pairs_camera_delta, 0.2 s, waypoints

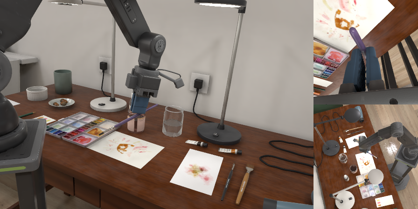R -53 10 709, -23 94 27, 37 34 -87, 6. Camera 406, 8 -94 -33

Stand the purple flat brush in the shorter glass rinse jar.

position x=+2 y=-31 z=+27 rotation rx=+3.2 ry=-5.2 rz=-7.1 grip=-6
